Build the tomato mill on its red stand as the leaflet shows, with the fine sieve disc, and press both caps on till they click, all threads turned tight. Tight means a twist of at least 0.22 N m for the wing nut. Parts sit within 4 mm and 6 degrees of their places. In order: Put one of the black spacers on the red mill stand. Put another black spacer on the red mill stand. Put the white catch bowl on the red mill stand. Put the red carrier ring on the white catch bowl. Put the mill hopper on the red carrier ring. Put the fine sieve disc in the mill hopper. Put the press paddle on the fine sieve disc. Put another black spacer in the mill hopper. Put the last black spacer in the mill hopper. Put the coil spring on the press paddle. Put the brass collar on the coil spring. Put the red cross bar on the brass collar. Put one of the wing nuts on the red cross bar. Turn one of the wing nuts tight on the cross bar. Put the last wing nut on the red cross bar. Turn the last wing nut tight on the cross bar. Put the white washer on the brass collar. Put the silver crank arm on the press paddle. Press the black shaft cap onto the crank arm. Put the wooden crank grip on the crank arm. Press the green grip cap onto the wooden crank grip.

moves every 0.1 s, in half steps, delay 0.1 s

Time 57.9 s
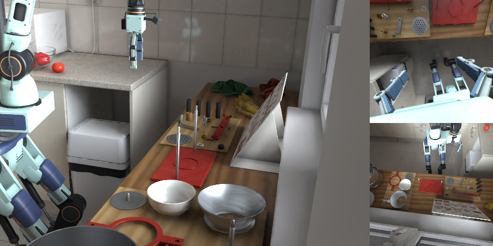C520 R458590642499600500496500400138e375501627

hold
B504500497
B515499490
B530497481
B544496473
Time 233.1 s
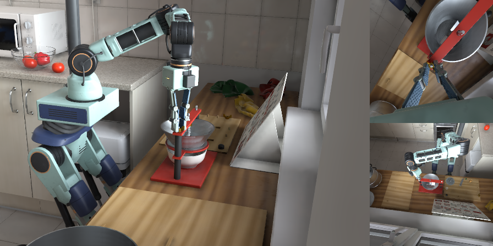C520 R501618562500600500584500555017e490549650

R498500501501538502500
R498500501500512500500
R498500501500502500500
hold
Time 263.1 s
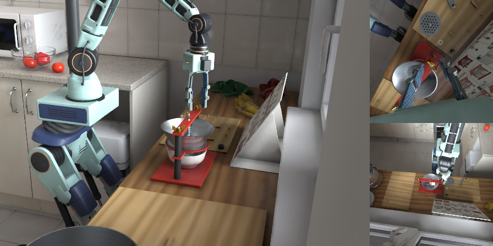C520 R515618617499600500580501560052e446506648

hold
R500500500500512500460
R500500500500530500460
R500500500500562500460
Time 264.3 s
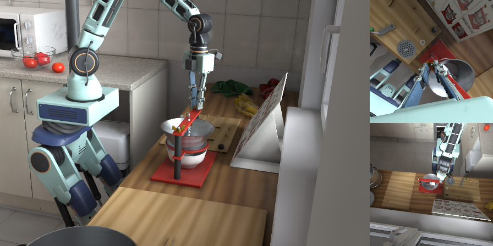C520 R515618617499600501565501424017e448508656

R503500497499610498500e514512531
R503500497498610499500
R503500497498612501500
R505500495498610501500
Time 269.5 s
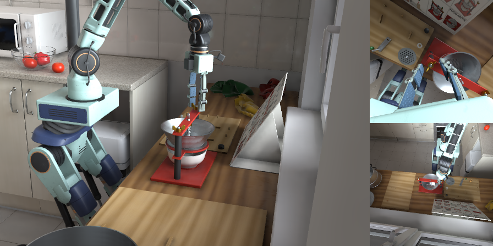C520 R515618617499600500559500419052e449508657

R500500500500390500500
R500500500502390499500e495496483
R500500500500390500500
R501500502500390500500
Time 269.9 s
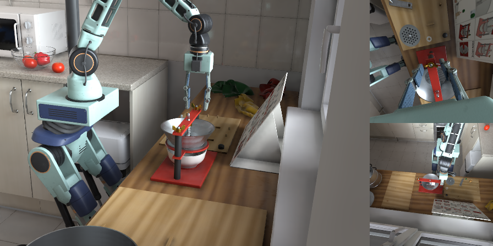C520 R515618617499600500600501490052e447507652

R500500500500408500500
R499500498500434500500
R500500500500462500500
hold
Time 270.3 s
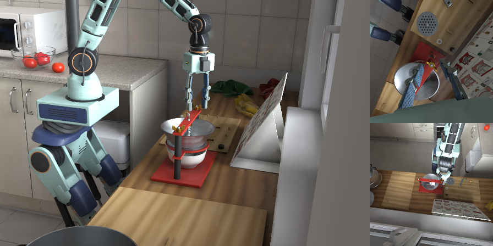C520 R515618617499600500583501556052e446506648

hold
R500500500500512500460
R500500500500530500460
R500500500500564500460
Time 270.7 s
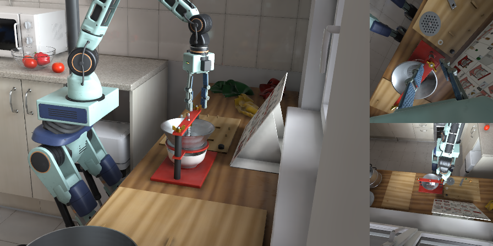C520 R515618617499600500581501558052e446506648

R500500500500594500464e507504521
R500500500500608500500
R496500501501610502500
R500498500500610500500
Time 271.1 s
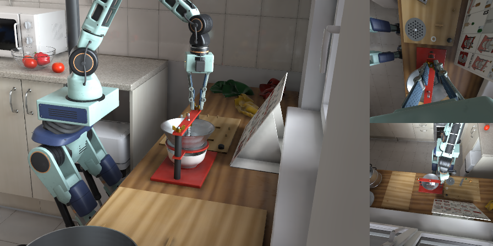C520 R515619617499600500600501498017e447507651

R502498499500610500500e509506525
R502498499500612500500
R504498499498612501500
R504498499498612501500e512510532
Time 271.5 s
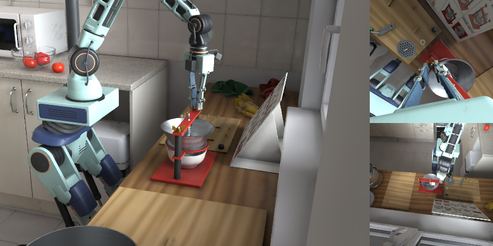C520 R515619617499600501565501424017e449508656

R504498499498612499500
R505498497498612499500
R505498497499612498500e517516535
R505498495498614499500
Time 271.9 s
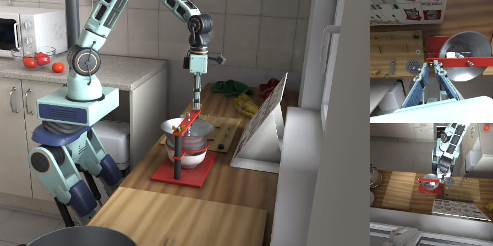C520 R515619617498600501487500401017e451510662

R505498495498612499500
R505498495498610499500e521524540
R502498493498612501500
R502498493498610501500
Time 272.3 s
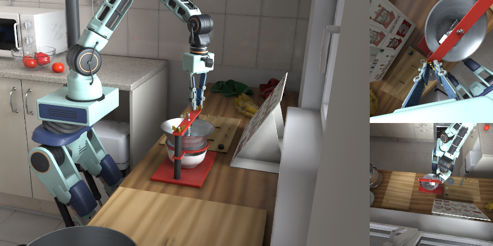C520 R515619618499600501416500446017e455514671

R502498493496612501500e527538547
R500498492496612501500
R500498492496610501500
R498498492496612501500e528546542
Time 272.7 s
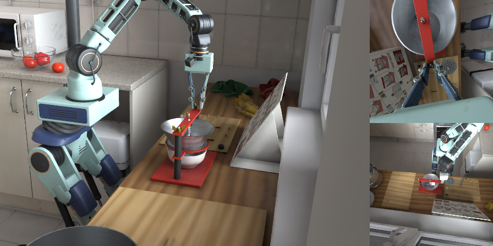C520 R515618618499600502404499526017e461522679

R498500492496614501500e530550542
R496500493496612501500e528550536
R497500495497612503500e527550532
R497500495499612502500
